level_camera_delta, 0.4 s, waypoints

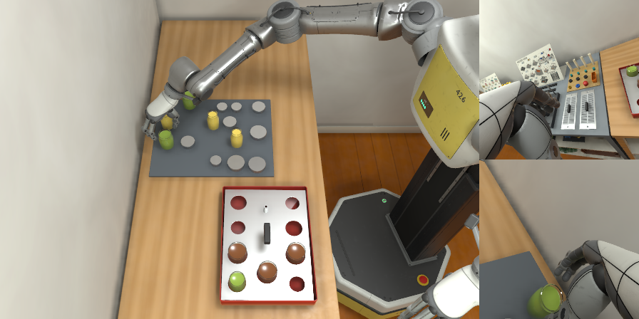R -254 1175 896, 0 100 0, -87 0 -49, 61, tips 12 12 134, 26 90 136, 7 89 135, -11 43 71. L 377 906 245, 0 100 0, 85 0 52, 104, tips 9 10 133, 25 -112 135, 6 -113 135, -11 -113 131. Base. Camera 1268, 0 83 55, 100 0 0

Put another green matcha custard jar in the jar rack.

R500501500500500500497t500502500i500498500m500498500r500500500 L500500500 B500500500
